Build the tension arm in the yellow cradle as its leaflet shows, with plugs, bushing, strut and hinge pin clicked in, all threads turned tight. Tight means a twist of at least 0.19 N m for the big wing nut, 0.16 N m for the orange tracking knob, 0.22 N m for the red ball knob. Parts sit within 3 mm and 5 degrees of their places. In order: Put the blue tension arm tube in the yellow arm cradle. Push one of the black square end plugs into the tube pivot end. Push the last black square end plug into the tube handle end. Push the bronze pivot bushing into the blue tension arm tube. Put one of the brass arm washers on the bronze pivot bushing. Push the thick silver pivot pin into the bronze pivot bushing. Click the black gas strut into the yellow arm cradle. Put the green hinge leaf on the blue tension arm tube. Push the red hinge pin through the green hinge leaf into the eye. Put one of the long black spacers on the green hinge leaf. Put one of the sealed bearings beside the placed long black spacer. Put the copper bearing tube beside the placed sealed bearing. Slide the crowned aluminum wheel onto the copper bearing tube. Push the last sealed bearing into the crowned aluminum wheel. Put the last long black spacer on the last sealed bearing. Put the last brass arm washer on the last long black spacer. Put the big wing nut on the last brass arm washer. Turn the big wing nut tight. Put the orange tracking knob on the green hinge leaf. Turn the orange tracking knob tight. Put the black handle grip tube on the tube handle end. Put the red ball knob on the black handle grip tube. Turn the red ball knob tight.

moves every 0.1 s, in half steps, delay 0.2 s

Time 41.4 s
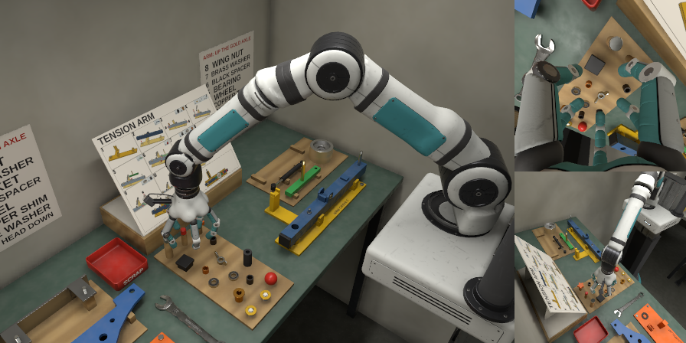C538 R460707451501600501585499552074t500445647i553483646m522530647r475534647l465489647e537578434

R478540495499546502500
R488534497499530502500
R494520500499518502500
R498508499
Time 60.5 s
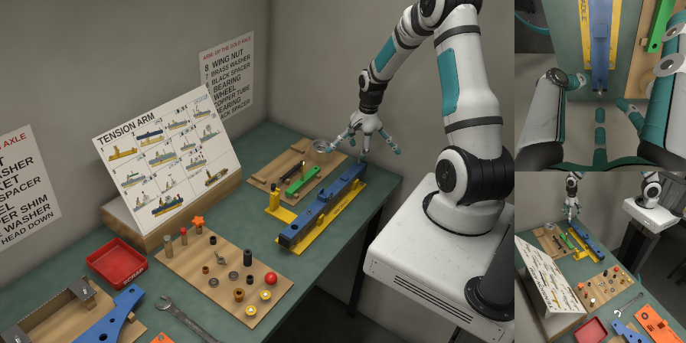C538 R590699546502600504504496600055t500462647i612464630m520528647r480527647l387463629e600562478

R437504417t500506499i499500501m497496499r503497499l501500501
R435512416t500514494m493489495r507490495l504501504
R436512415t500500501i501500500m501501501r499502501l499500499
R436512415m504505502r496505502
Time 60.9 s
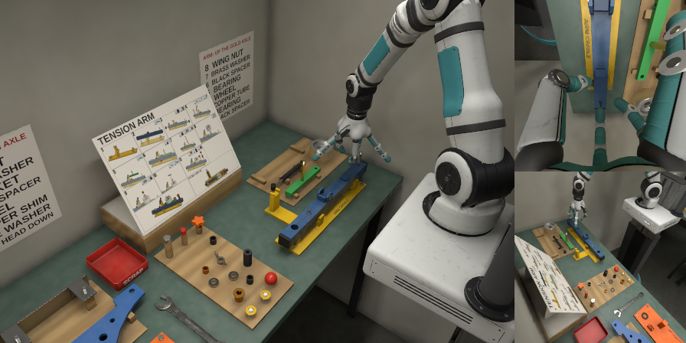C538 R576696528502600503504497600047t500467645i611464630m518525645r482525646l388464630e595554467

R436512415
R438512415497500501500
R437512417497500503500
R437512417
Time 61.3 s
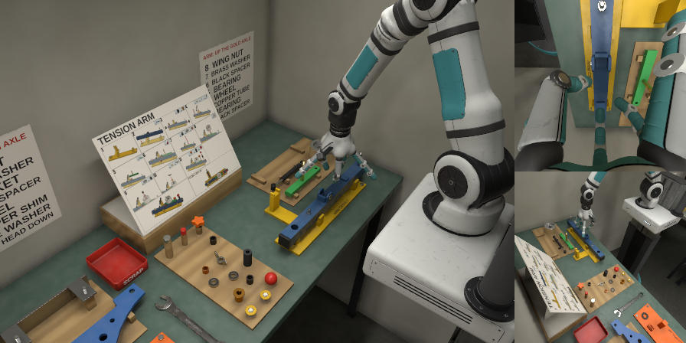C538 R561700509503600503504497600052t500466647i613464629m520527646r480527646l387464629e588552460

R438512415
R436512415
R435514416
R437514417
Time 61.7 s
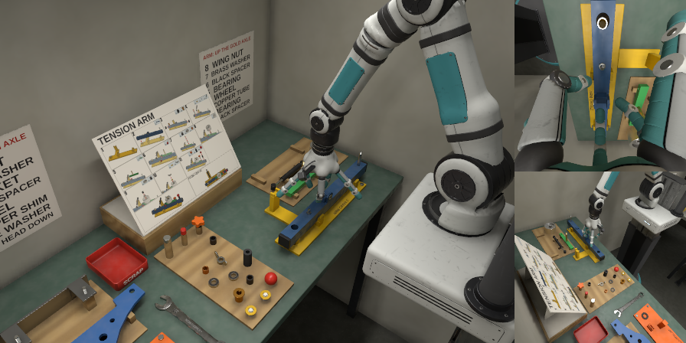C538 R547703491502600503504497600053t500466647i613464629m520528646r480528647l387464629e580551453

R437514417497500503500
R437514417
R437516417
R437514417
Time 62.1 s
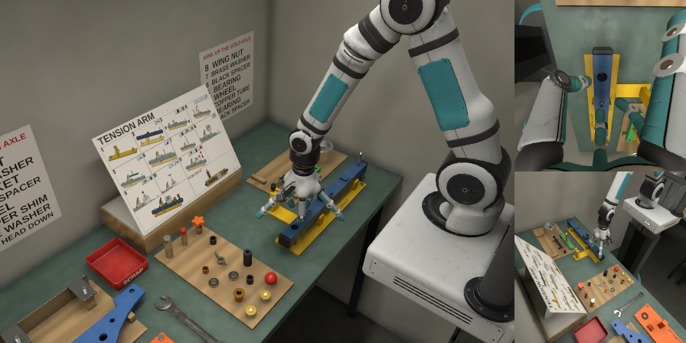C538 R532706472502600502504498600053t500466647i613464629m520528646r480528647l387464629e571552446

R437514417
R435514416
R435516416497500503500
R437516417
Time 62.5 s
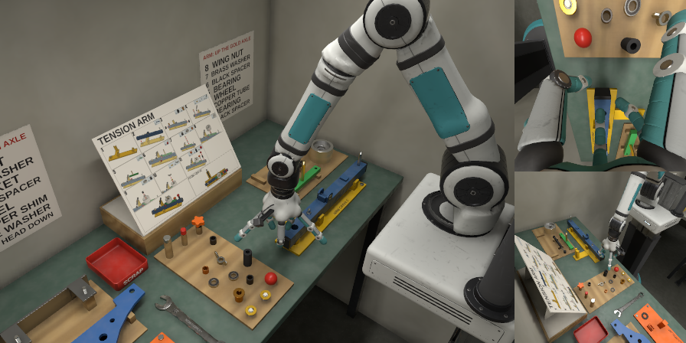C538 R518710454502600502504498600053t500466647i613464629m520528646r480528647l387464629e561555438

R438516420
R439516422
R444518427
R455518438
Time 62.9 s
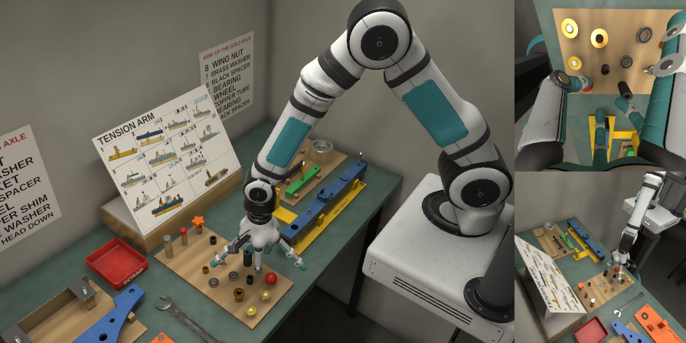C538 R503713435501600501504499600053t500466647i613464629m520528646r480528647l387464629e552560429

R464516452
R476512468
R488508482
R497504492
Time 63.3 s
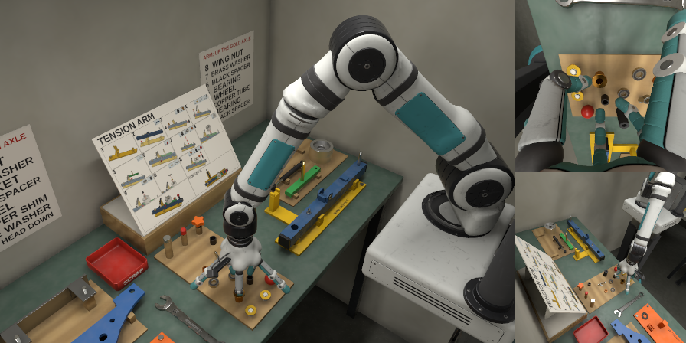C538 R493718423501600501504499600053t500466647i613464629m520528646r480528647l387464629e545566421

hold
hold
hold
hold
hold
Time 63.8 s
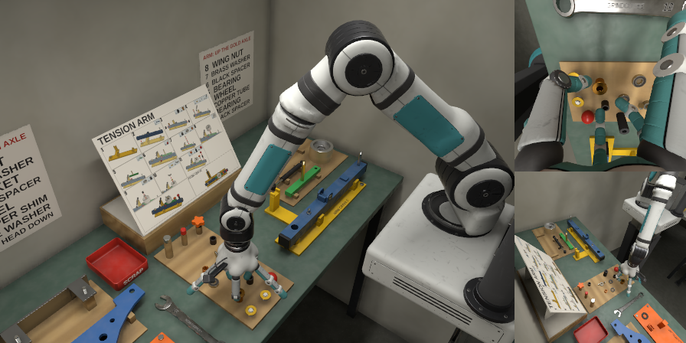C538 R492719421500600501504499600053t500466647i613464629m520528646r480528647l387464629e544568420

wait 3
R504498502
hold
R504498502
hold
hold
R504512502499500502500t500502500m499499500r501499500
R506526502t500506500m497496500r503496500
R506534502
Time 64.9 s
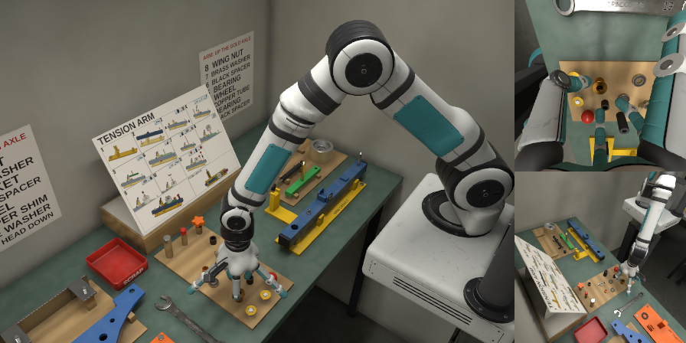C538 R492719421500600501504499600053t500466647i613464629m520528646r480528647l387464629e544568420

R504536500t500506500m497496500r503496500
R503530499t500505500m497496500r503496500
R503518499t500505500m497496500r503496500
R502508501t500505500m497496500r503496500
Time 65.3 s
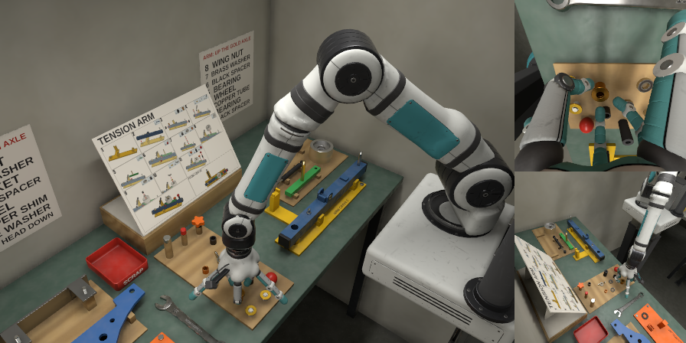C538 R493726421500600500504500600042t500472647i613464629m518524647r482524647l387464629e540573420

Rt500505500m497496500r503496500
R504498502t500505500m497496500r503496500
Rt500506500m497496500r503496500
Rt500506500m497496500r503496500
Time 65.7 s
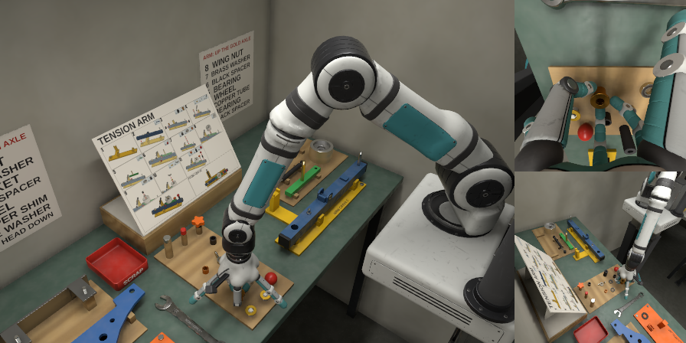C538 R493729421500600500504500600031t500478647i613464629m514519647r486519647l387464629e538575420

Rt500506500m497496500r503495500
Rt500506500m497496500r503495500
Rt500505497m498497498r502497498l501500500
Rt500513492i497501503m493491494r507491494l504501503
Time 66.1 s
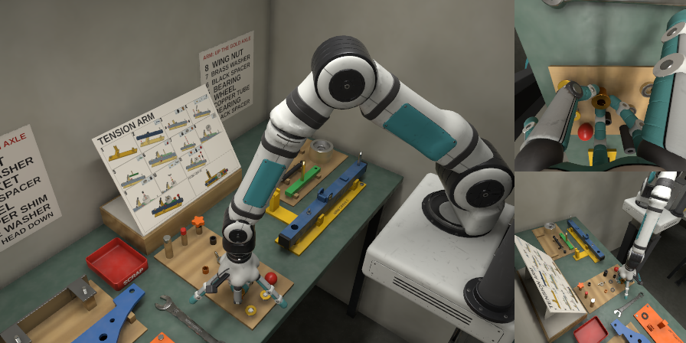C538 R493729421500600500504500600020t500484648i613464629m511516647r489515647l387464629e538575420

Rt500520486i494502505m489485489r511486489l506502505
Rt500521486i494502505m488483488r512484488l506502505
Ri494502505l506502505
Rt500519487i494502505l506502505
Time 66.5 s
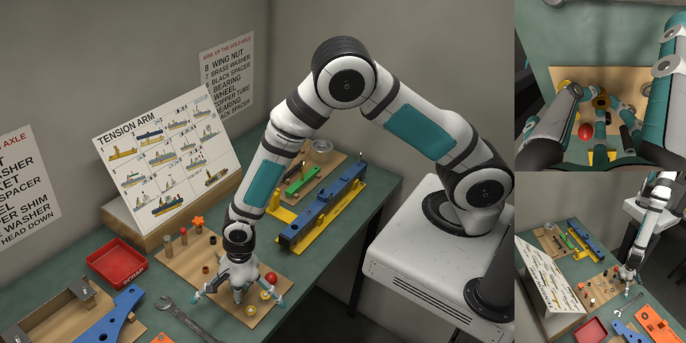C538 R493729422500600500504500600017t500487646i610464632m510515647r490514647l390465632e538575420

Ri494502505l506502504
Ri494502504l506502504
Rl507502504
R503494499t500519488r510483488l507502504
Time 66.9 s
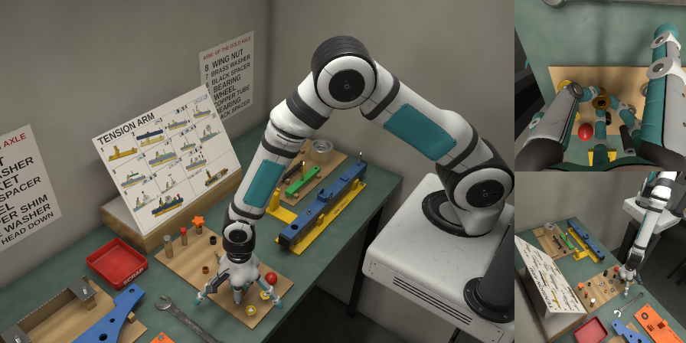C538 R493729421500600500504500600016t500487646i603467638m510515647r490514647l398467638e538575420

R504482502i495501503l507502504
R508468508
R519458523i495501503l505501503
R532452542
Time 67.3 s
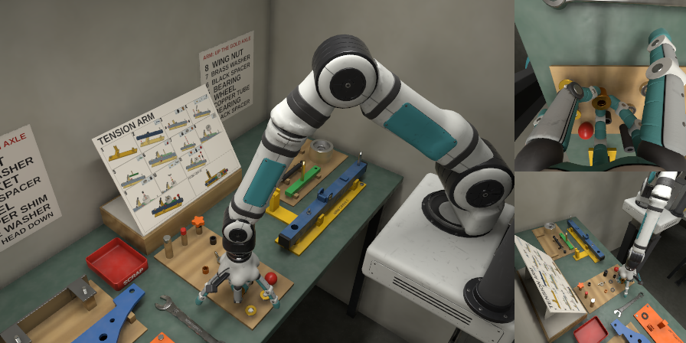C538 R493728421500600500504500600016t500487646i598468641m510514647r490514646l406470642e539574420

R545452558
R554458568
R557466572
R558472574
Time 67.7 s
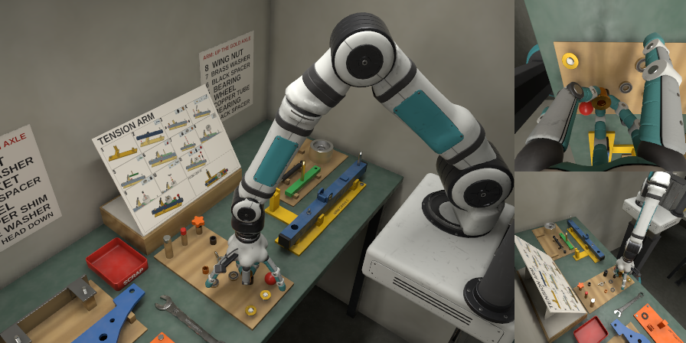C538 R499718430499600500504500600016t500487646i593469644m510514647r490514646l410470645e547565425

R557476576
R559476577
R560476575
R558478574
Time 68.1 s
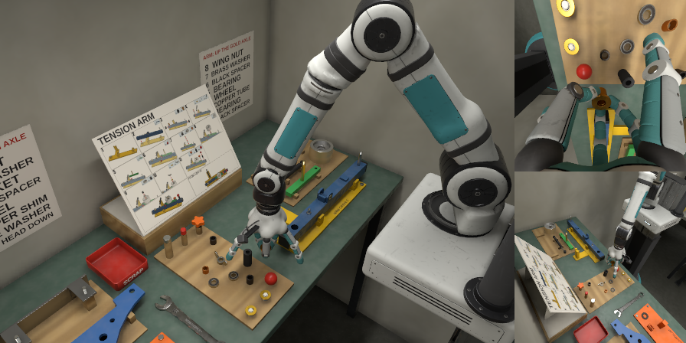C538 R511712446499600500504500600016t500487646i593469644m510514647r490514646l411471645e556558434

R555486571
R551494565
R540502554
R532506542
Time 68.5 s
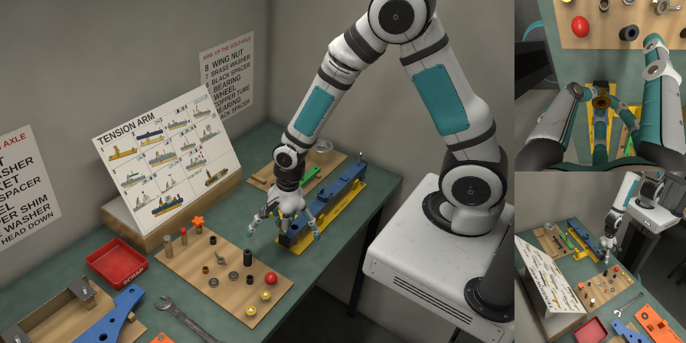C538 R524708463499600500504500600016t500487646i593469644m510514647r490514646l411471645e565554442

R523508529
R515506517
R508502508
hold
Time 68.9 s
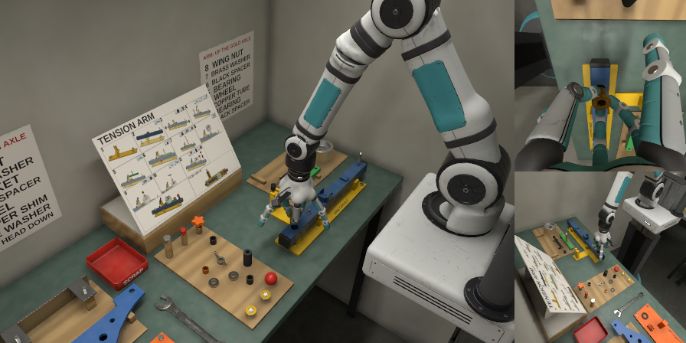C538 R531709472499600500504500600016t500487646i593469644m510514647r490514646l411471645e567555448

hold
hold
hold
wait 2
R504506500504500500500
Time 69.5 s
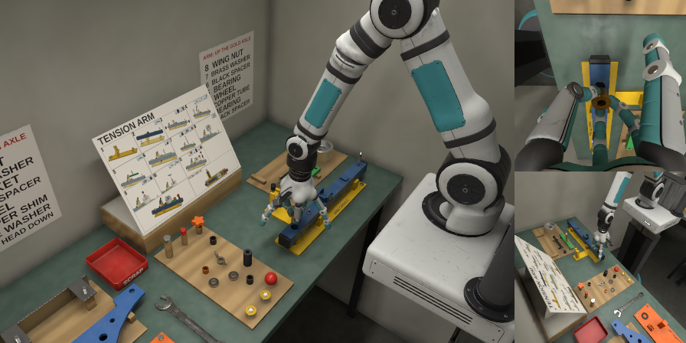C538 R531710473500600500504500600016t500487646i593469644m510514647r490514646l411471645e567555448

R505516498509500499500
R504518495508500501500
R504518495506500500500
R503516497
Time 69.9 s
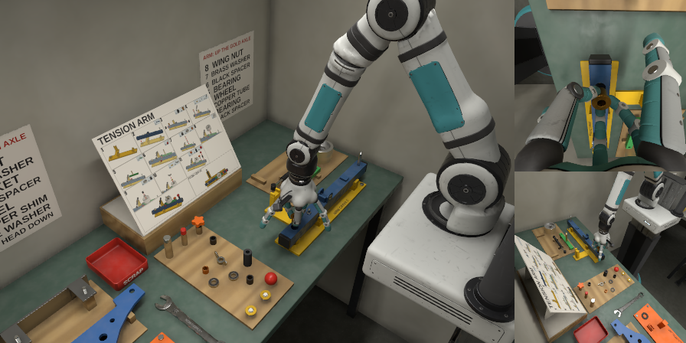C538 R532712473500600504504496600016t500487646i593469644m510514647r490514646l411471645e566556448

R503512499502500501500
R504510502t500518488m489483487r511484488
R504510502
hold
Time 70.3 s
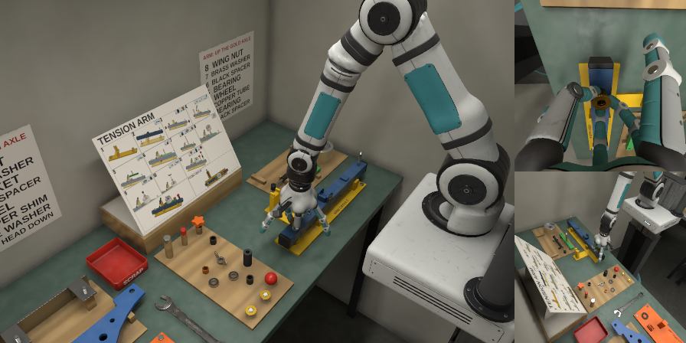C538 R532716472500600507504493600016t500487646i593469644m510514647r490514646l411471645e563558449

hold
Rt500514492m492487492r508488492
Rt500505498m497496498r503496498
Rt500499500m500501500r500501500
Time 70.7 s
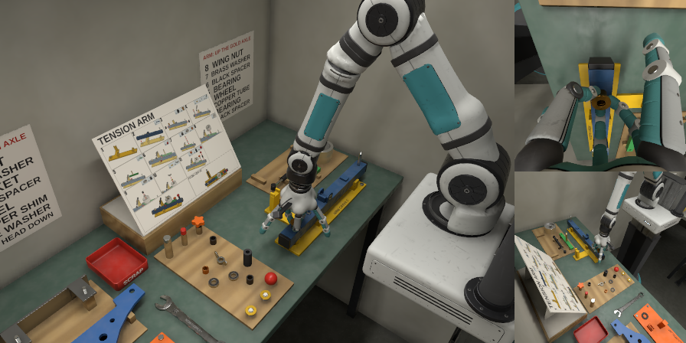C538 R532717473500600506504494600016t500487646i593469644m510514646r490514646l411471645e562559449

hold
R503502499500502500500t500499500m500500499r500500499
Rt500498500r500500499
Rt500495500m501501499r498501499
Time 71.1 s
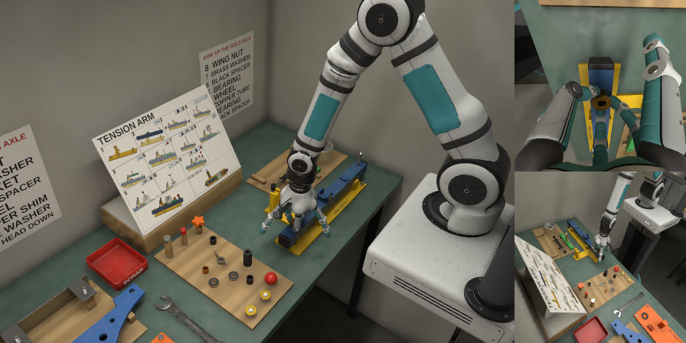C538 R532717473500600506504494600020t500486646i593469644m511516647r489516647l411471645e562559449

Rt500489501i506498496m504504499r496504499l492498496
Rt500483502i511497493m507508500r493508500l487496492
Rt500481502i515495489l487496492
Rt500492503i515495488m500500501r500500501l483495487
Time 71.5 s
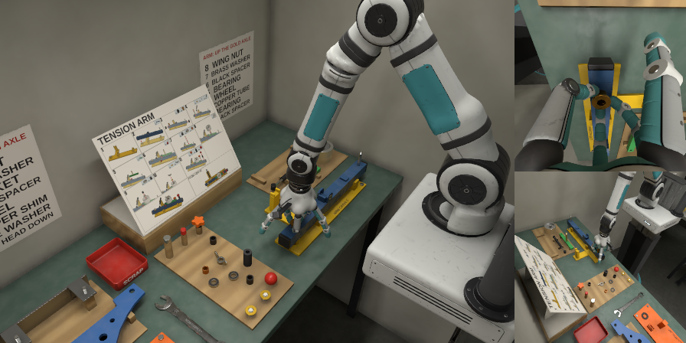C538 R532717472500600506505494600027t500481644i596469642m514519646r487519646l407469643e562559449

R504488502497500501500t500505502i510497492m496495500r504494500
R503474503493500501500t500508502m493491500r506491500
R502468505491500501500t500511500m493490500r507490500
R500472504494498500500t500510500m493490500r507491500
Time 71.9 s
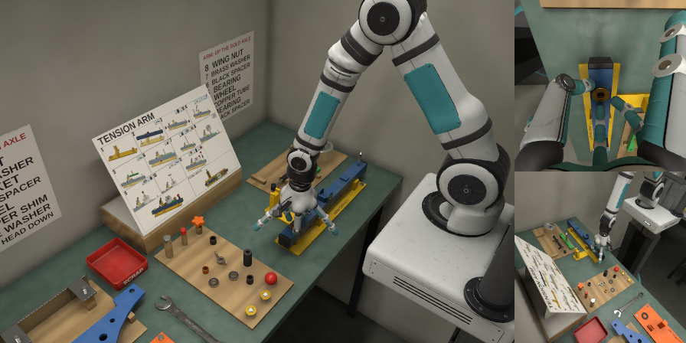C538 R532715473500600505505495600034t500475647i613463629m515520647r486520647l389464631e563558449

R501482503496498500500t500506500m497496500r503496500
R502492501t500506499m497496499r503496499
Rt500506497i500500499m496495497r504495497l501500501
Rt500501500i501500499m499499500r501499500l500499500
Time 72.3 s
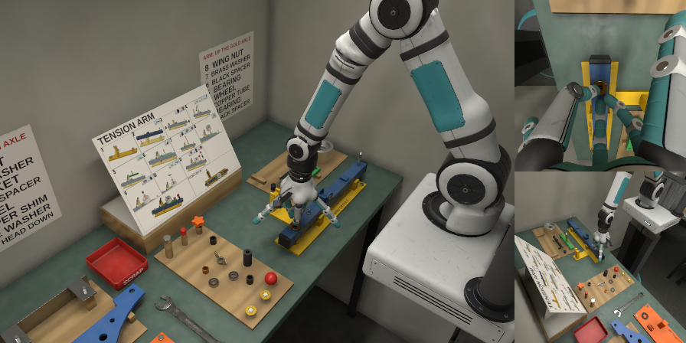C538 R531710473499600500504500600012t500486647i612464630m508511647r492511647l388464629e567555448

Rt500502499m498498499r502498499
Rt500509495i499500500m494493495r506493495l504501504
Rt500499501i503499497m499500500r501500500l500501500
Rt500503499i502499498m496497498r503497498l502501502
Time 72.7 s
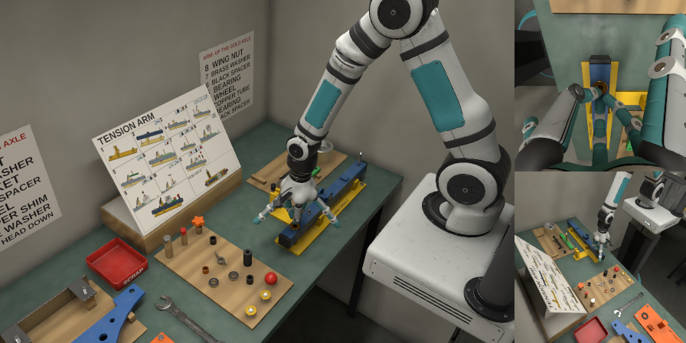C538 R531710473499600500504500600005t500490645i610464632m507508646r493508646l387463629e567555448

R502504501t500496503m500503502r500503502l498500498
R502512501i504499496m500502501r500502501
R503516499
R503516499
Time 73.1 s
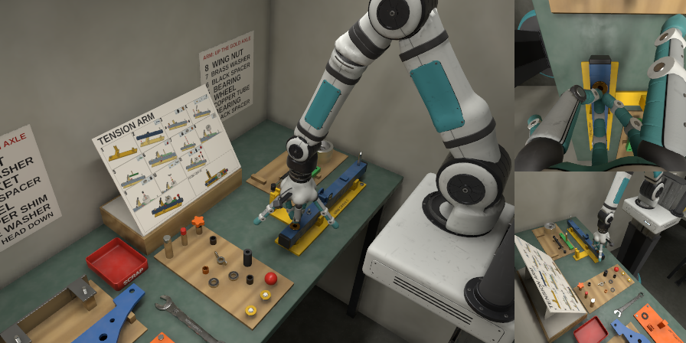C538 R531711473499600500504500600004t500491646i610464632m507508646r493508646l391465632e567556449

R504516500
R504514502
R502510501
R503510499
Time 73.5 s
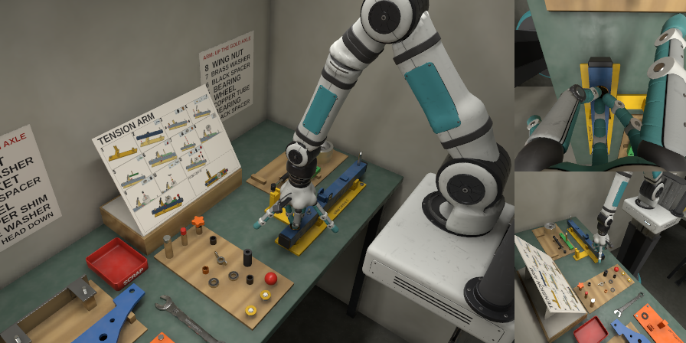C538 R531715473499600500504500600006t500489647i610465632m507509647r493509647l390465632e564558451

R502516501
R502518501t500499500m499501500r501501500
R503518499r502501500
hold
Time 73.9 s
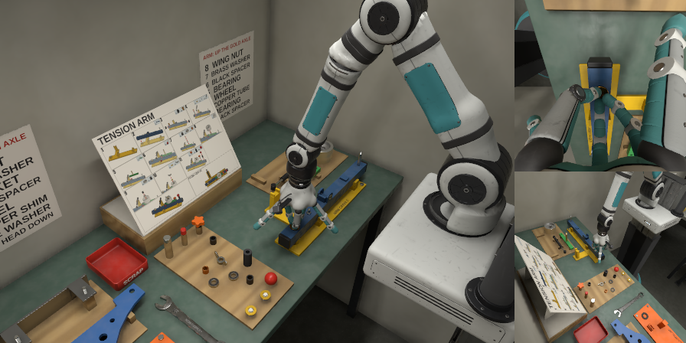C538 R531716473499600500504500600006t500490646i610465632m507508646r493508646l390465632e563559451

Rt500499501r502501501
Rt500501500i503499497m498500500r502500500l498499497
Rt500505497i501499499m496496497r504497497l500499499
Rt500509494i497501502m494493495r506494495l503501502
Rt500510494i494502505r506493495l505501504
Rt500508495i494502505m494493495r507494495l504501503
R507510494t500513491i494502505m491489492r511491492l502501502
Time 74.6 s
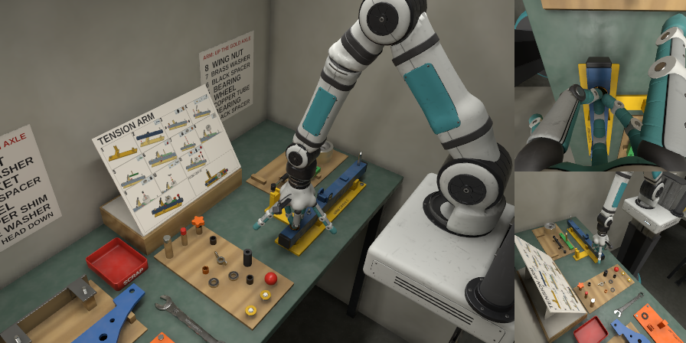C538 R531716474499600501504499600000t500493643i609465633m506506644r493506644l394465635e563559451

R507502494i494502505l501501501
R507492494t500512492i496501503m491490492
R504478495t500511493m491491493r509491493l501500501
R503468499t500510493m492492493r509492493
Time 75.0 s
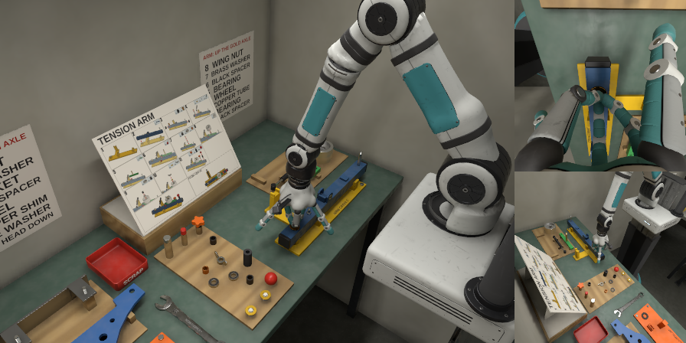C538 R531716474499600501504499600000t500495642i602467639m506505644r494505643l399467639e563559451

R504472500t500506496i497501502m494495496r506496496l504501502
R504480502t500493504i513496489m501504503r500505503l487496489
R502488501m501505503
hold
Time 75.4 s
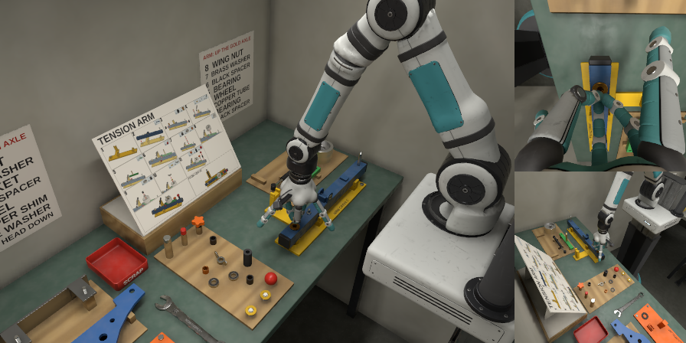C538 R532711473499600500504500600000t500495643i600468640m506505644r493504644l401468641e567556449

Rt500498501
hold
hold
hold
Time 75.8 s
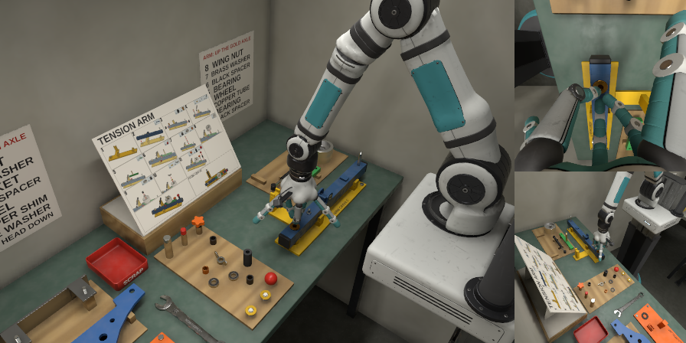C538 R531710473499600500504500600008t500488647i613463629m507510647r493509647l388464629e567555448

hold
Rt500501500
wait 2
Rt500496501m501503501r499504501
Rt500477507m513518506r487519506
Rt500449507m529540507r473539507
Rt500439501m537551501r464549502
Rt500449494m533545494r468544495
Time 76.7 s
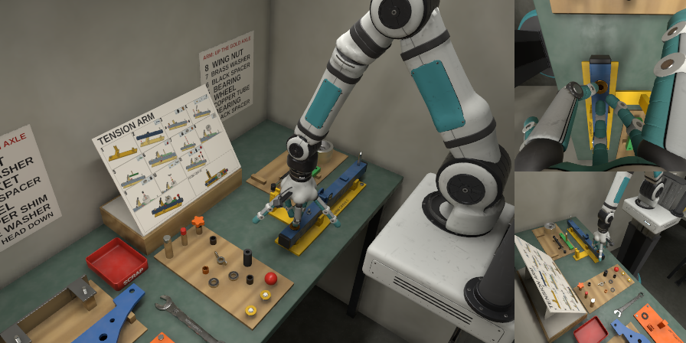C538 R531710473499600500504500600034t500474652i613463629m514520651r486520651l387463629e567555448

Rt500468492m521528492r478529492
hold
Rm504505497
hold
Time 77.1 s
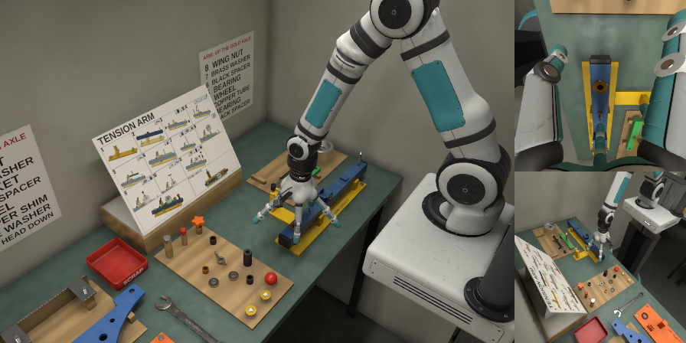C538 R531710473499600500504500600156t500413648i613463629m551570649r450569649l387463629e567555448

hold
R499486493500502500500t500509500m498498500r502498500
R493476480t500513500m496495500r504495500
R486478457500504500500t500512500m494493500r505493500
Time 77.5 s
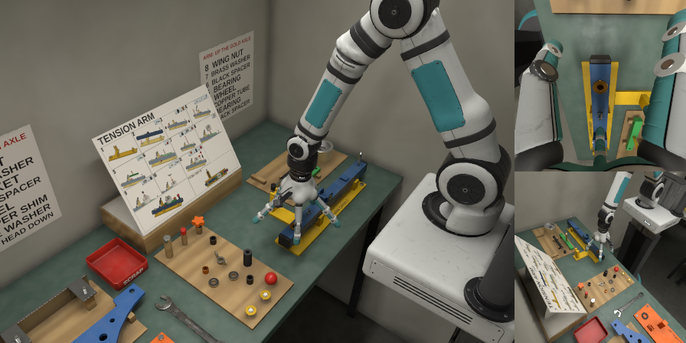C538 R531710473499600500505500600158t500410647i613463629m553572647r447572647l387463629e567555448

R476490438500508500500t500508499m494492499r506492499
R469502424500510500500t500506500m494492499r506492499
R466514416500510500500t500505500m494491500r506492500
R466518412498510499500t500504500m494491500r506492500
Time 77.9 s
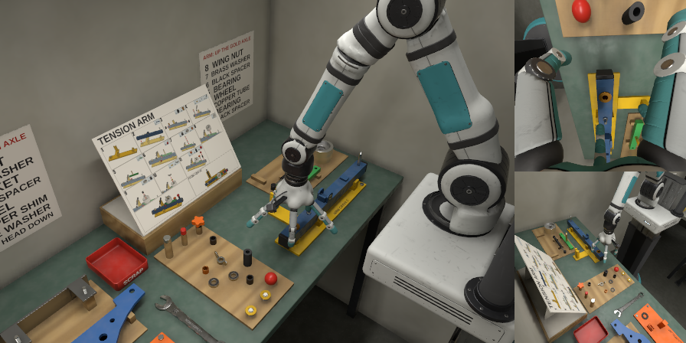C538 R527706462500600501509499600138t500425646i613463629m545563647r454563647l387463629e568552442

R466518412497510501500t500505500m494491500r506491500
R467518414499510502500t500506500m494491500r506491500
R468518415499510502500t500507500m493491500r506491500
R469520420497508501500t500508500m493491500r507491500
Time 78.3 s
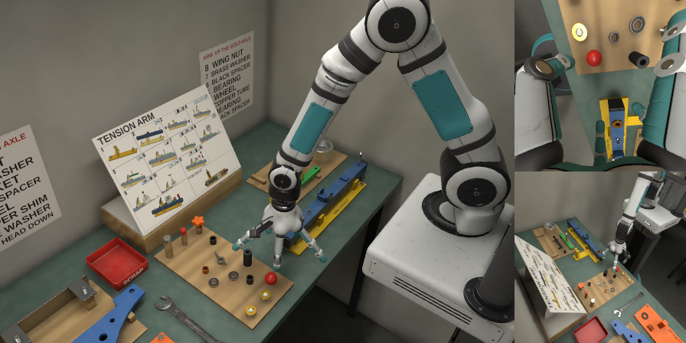C538 R518711443500600501517499599116t500431647i613463629m538552646r462553647l387463629e560555433

R471522429497508501500t500508500m493491500r507491500
R480528448497506501500t500508500m493491500r507491500
R490534468497504501500t500507500m493490497r507490497
R494528482t500508500m493490492r507490493
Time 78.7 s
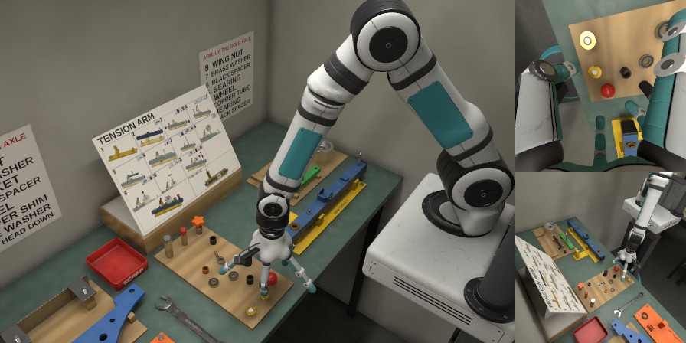C538 R511716426500600501524499597092t500441647i613463629m530541647r470542647l387463629e553559424

R498518488t500510500m494491490r507491490
Rt500511498m497496494r503496494
R503500499t500511493m497496494r503497494
Rt500511490r502497495
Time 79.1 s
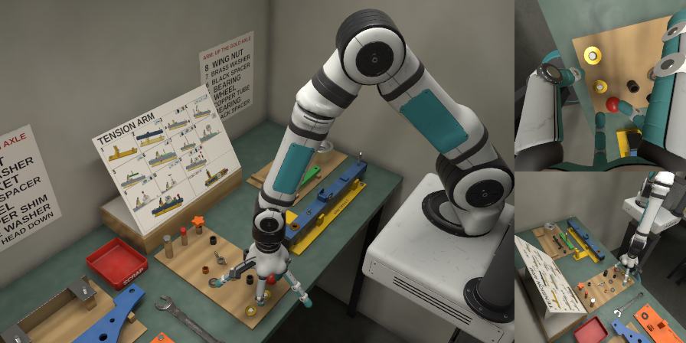C538 R510722422500600500525500597064t500452647i613463629m521529638r479529639l387463629e548564421

Rt500508492
Rt500505495
Rt500503497
Rt500501500i499500501m499499499r501499500
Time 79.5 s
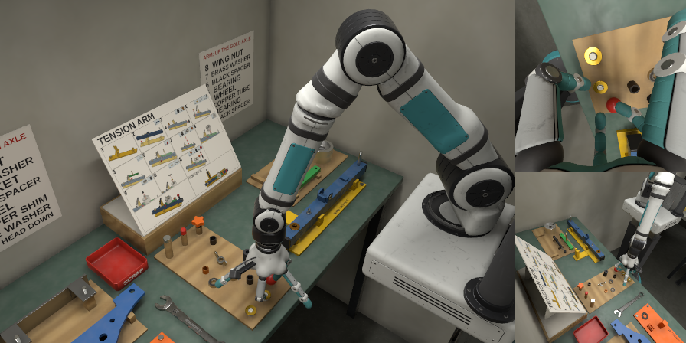C538 R510722422500600500525500597050t500465636i613463629m519526634r481526633l387463629e547564421

Rt500501501i496501503m498497498r502497499l504501503
Rt500500499i499500500m501500500r500500501l500500499
Rt500501498i501500499m501501501l499500499
Rt500500498m501502501r499502501
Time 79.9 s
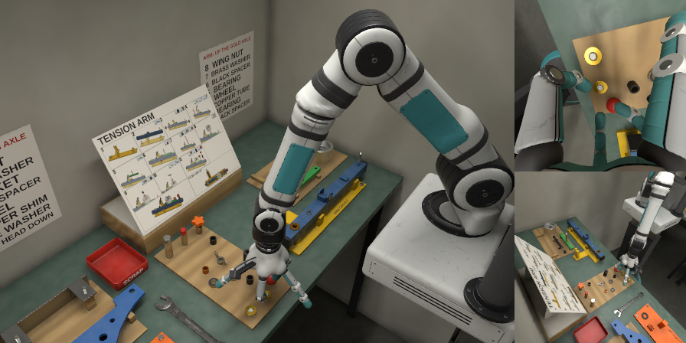C538 R510722422500600500525500597047t500467636i610464631m518525632r482525633l389464631e547564421

Rr499501500
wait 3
R502512501502502501500t500503499m498497499r502498499
R502528501t500505499m497496499r503496499
R502536501
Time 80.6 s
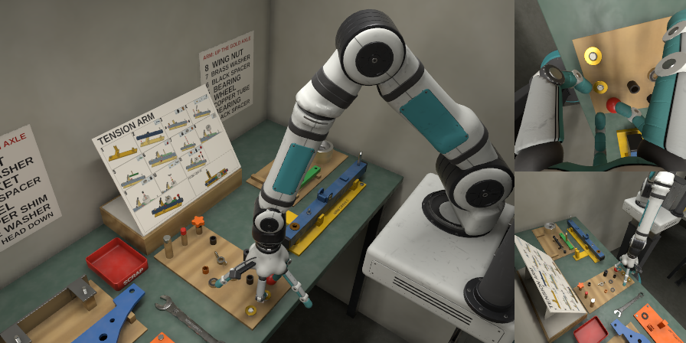C538 R510722422500600500525500597049t500467633i613464629m519526633r481526633l387464629e547564421

R504538502500500500500m497496500r503496500
R504530502m497496500r503496500
R502518501t500501500m497496500r503496500
R503508499t500504500m497496500r503496500
